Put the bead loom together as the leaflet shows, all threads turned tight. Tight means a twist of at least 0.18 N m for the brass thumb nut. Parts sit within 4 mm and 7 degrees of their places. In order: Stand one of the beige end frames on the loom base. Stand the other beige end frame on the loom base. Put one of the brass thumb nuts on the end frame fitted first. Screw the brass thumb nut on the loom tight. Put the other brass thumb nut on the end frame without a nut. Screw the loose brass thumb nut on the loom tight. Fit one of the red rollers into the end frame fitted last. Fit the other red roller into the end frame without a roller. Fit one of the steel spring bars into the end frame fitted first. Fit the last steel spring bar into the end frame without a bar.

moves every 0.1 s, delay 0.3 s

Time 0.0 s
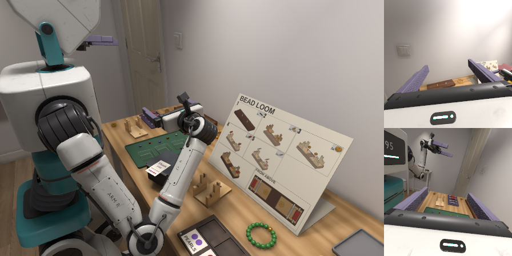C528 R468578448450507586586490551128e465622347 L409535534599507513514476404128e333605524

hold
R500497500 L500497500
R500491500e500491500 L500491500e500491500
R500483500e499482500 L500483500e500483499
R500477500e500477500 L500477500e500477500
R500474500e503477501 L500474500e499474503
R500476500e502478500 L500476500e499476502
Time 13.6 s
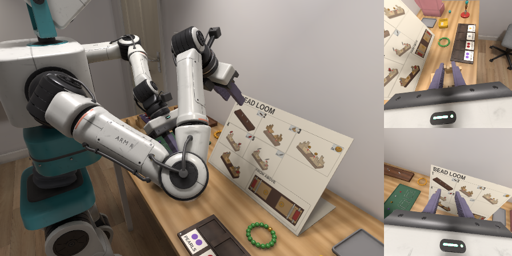C528 R529566425551571549569500428045e492569337 L495604396554572456437499422023e436536493

L485486552500490501500e475486537
L487488553500489501500e473489535
L490490555501488500500e471492534
L495493557501488500500e469494532
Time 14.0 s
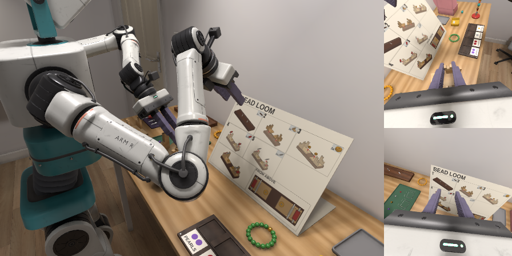C528 R529566425551571549569500428045e492569337 L486595416560572464449499414023e428529509

L499496557500487501500e468495530
L505499557500487501500e470499525
L510502556501487500500e474502521
L515505556501486500500e479504516
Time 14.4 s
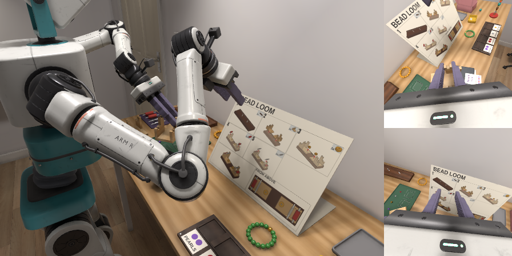C528 R529566425551571549569500428045e492569337 L483590440565572475464499407023e415525524

L519507554500486500500e484506511
L523510552500486500500e490507507
L526511550501485500500e497509504
L528512548501485500500e503509500
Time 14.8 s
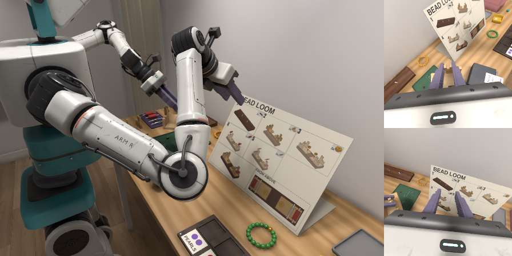C528 R529566425551571549569500428045e492568337 L487592465568572489484499401023e403526534

L529513547500485500500e506510498
L530514546500484500500e509509496
L531514546500484499500e513509493
L530514546501484499500
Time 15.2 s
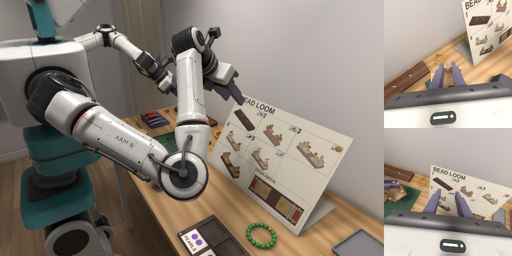C528 R529566425552571549569500427045e492568337 L499597487569572504506500400023e400529536

L530514545501484500500
L529516544500484500500
L527517541500484500500
L522517534501486499500
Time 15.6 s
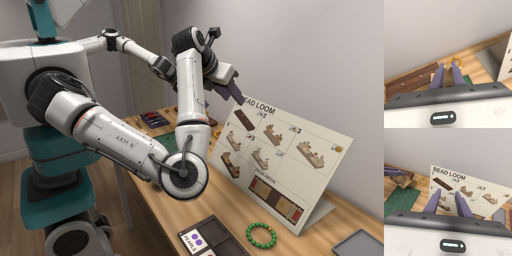C528 R529566425552571549569500427045e492569337 L512603508566572521530500405023e405534533

L517515526501490499500e516510486
L510512515500494499500
L505507507500497500500
L502504502
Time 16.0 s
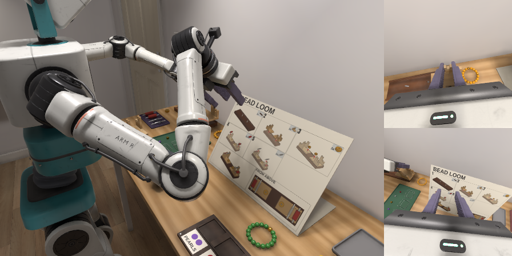C528 R529566425552571549569500427045e492569337 L523611525560572535550500414023e414541527

L501501500500499500500
hold
hold
L498500501
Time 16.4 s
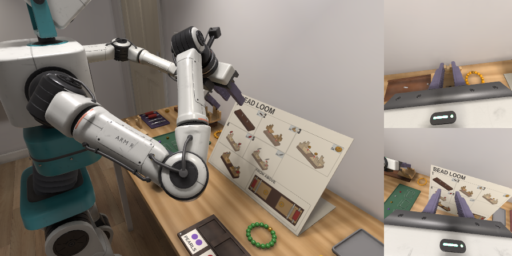C528 R529566425552571549569500427045e492569337 L525614528558572538554500416023e417543524

L496500504
L494500509
L492501513
L490501515499501500500
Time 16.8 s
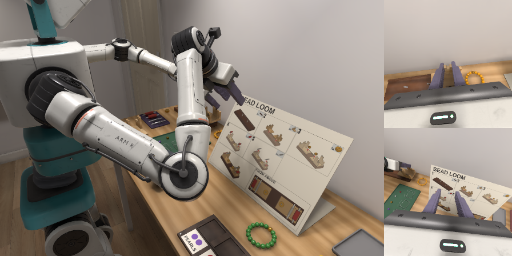C528 R529566425552571549569500427045e492569337 L524614528558572538555500416023e417543524

L490501514
L493500510
L495501506
L498502503
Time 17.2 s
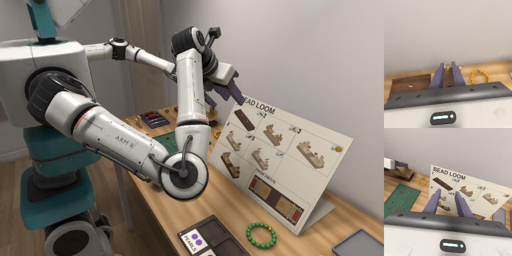C528 R529566425551571549569500428045e492569337 L521615534559572537554499416023e413543528

L499503502
L500503501
L500503501
L500503501
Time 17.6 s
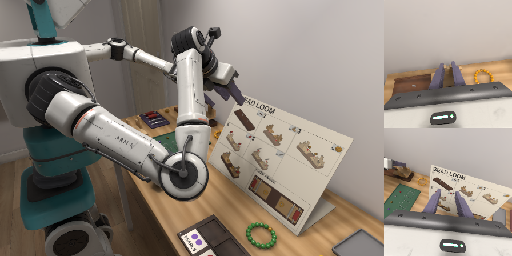C528 R529566425551571549569500427045e492569337 L519615536559572537554499416023e410543530

L500503501
L500503500
L500503499
L500503499
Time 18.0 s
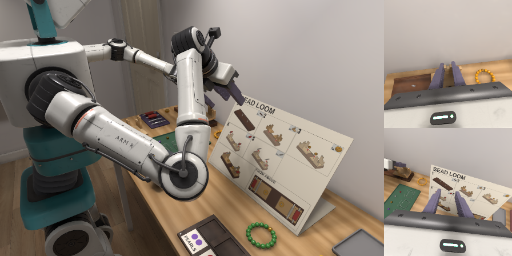C528 R529566425552571549569500427045e492569337 L519617537559572537554499416023e410544530

L500503500
hold
hold
hold
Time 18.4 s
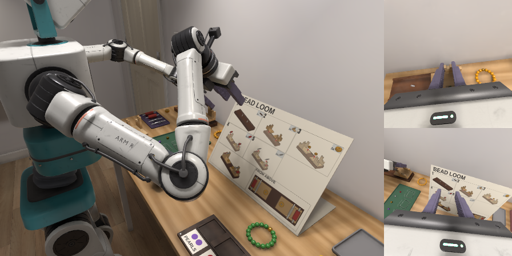C528 R529566425552571549569500427045e492569337 L519618537559572537554499416023e410545530

L499501500499500499500
L499502501
L499504501498500499500
L500505500498500499500
L500505500
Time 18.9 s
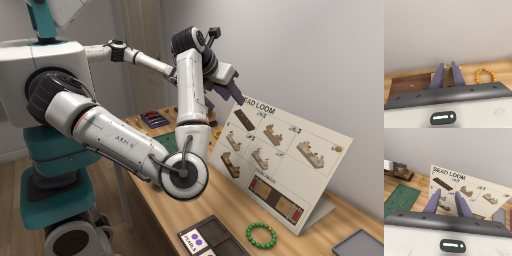C528 R529566425552571549569500427045e492569337 L519619537559572536554498416023e410545530

L500504500501500500500
L500503499502500501500
L501502499
L501501499501500501500
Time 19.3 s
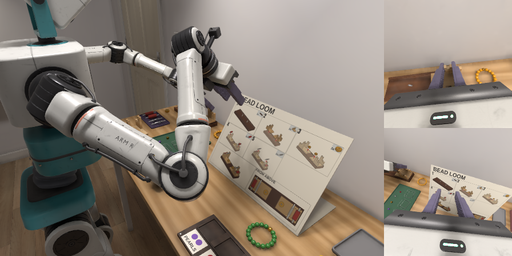C528 R529566425552571549569500427045e492569337 L519621537560572535554496416023e409547531

L500501500
hold
hold
L499501500500500500517
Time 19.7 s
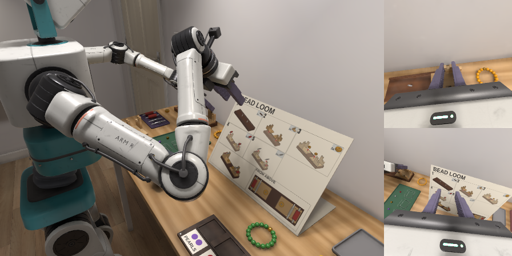C528 R529566425552571549569500427045e492569337 L519622537559572537554499416023e411547529

hold
hold
L500500500
L500499500
L500494500
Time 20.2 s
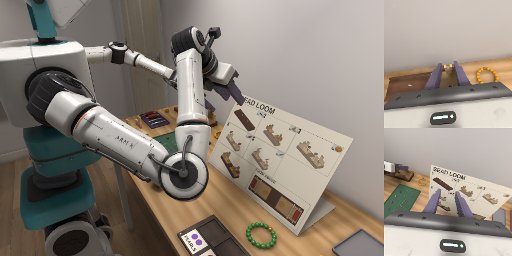C528 R529566425552571549569500427045e492569337 L519622537559572537554499416040e411547529

L499488500
L496479500e494483505
L492470500500501500503
L484463500500502500500
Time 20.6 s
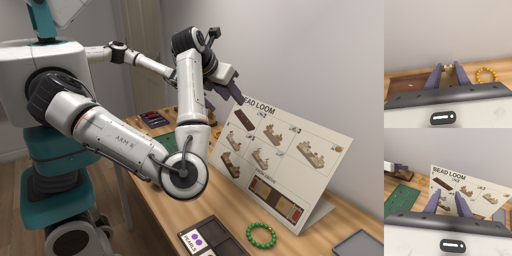C528 R529566425552571549569500427045e492569337 L519620537559572537554499416040e410547530

L477461500500503500504
L472460500500504500500
L467462500501504500506
L463464500500504500500e463479514
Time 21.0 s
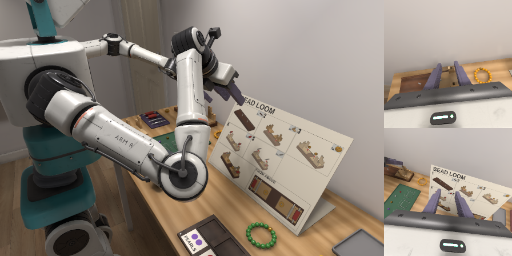C528 R529566425551571549569500428045e492568337 L513606537560572536552499415040e405539534

L462465500500504501500
L462466500500504501500
L462466500500504500500
L461466500500503500500
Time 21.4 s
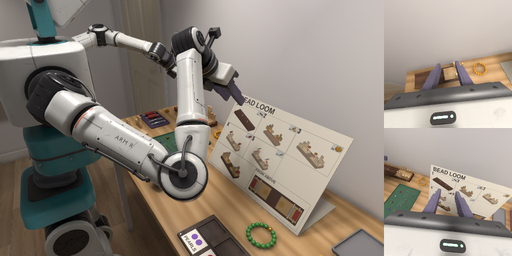C528 R529566425551571549569500428045e492568337 L498590537563571532547499412046e390530541

L460468500500503500500
L460472500500504501500
L460477500500504501500
L464484500500504500500
